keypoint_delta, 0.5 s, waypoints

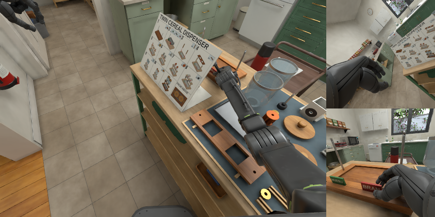R 286 510 637, -29 68 67, 86 -12 49, 16, tips 13 25 104, 20 53 106, 5 53 105, -8 34 54, -18 33 49. L -348 179 431, 10 93 36, -47 36 -81, 16, tips 13 -25 105, 20 -53 105, 5 -54 106, -8 -34 55, -18 -33 50. Base. Head -2 52. Camera 561, 0 79 61, 100 0 0

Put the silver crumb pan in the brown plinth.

R516468483499502496498501498t500499500i500500500m500500500r500500501l500500501 L500500500497502497502499504t500500500i500500500m500500500r500500500l500500500 B500500500
